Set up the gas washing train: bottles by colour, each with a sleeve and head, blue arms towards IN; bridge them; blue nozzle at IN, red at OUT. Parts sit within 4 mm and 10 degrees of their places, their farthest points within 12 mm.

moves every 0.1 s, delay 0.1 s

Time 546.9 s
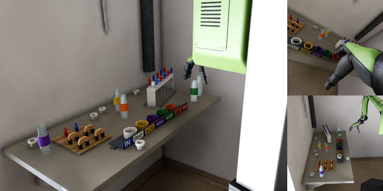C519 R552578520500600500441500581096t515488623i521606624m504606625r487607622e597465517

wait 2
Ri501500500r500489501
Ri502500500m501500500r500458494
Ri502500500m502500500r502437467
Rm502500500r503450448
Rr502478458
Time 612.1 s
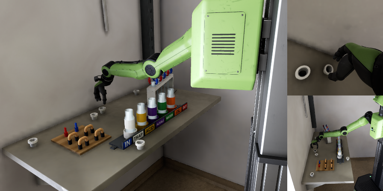C519 R436624585500600500441500581052t515514624i524580625m507580625r490540566e510564523

hold
hold
hold
hold
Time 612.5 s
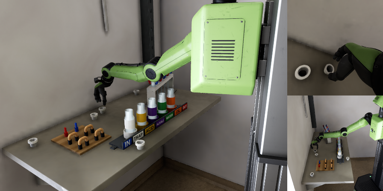C519 R436624585500600500441500581052t515514624i524580625m507580625r490540566e511566523

R500509500500499499500t500502500i500498500m500498500
R500517500500498499500t500505500
R499518500500498500500t500501500
R499515500500498500500
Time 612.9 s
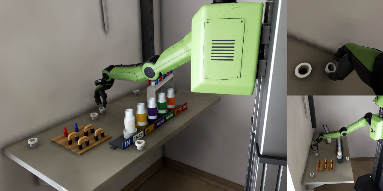C519 R436630585500600500439500579047t515517624i524578625m507579625r490540566e509564523

R500512500500498500500
R501510500500498500500
R500506500
hold
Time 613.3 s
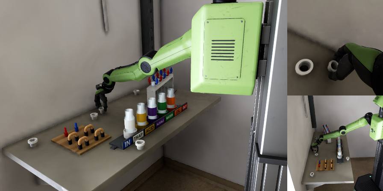C519 R436634585500600500437500578048t515515624i524578625m507579625r490540566e505558524

hold
Rt500504500i500496500m500496500
Rt500512500i500488500m500488500
Rm500488500
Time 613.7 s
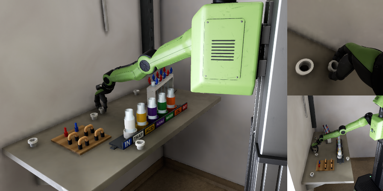C519 R436634585500600500437500578039t515519624i524573625m507574625r490540566e505558524

Rt500502500i500499500m500499500
Rt501510498i499498499m500498498r500500499
Rt502519495i499494498m499494497r500500497
R500500500t502522494i499490497m499490496
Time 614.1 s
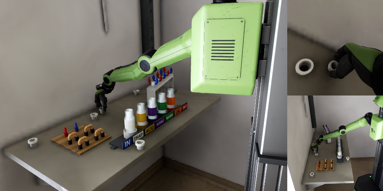C519 R436634585500600500437500578034t515522624i523571625m507572625r490540565e505558524

Rt501520495r500500497
Rt501521494i499488497m500487496r500500497
Rm500488497
Rr500500497
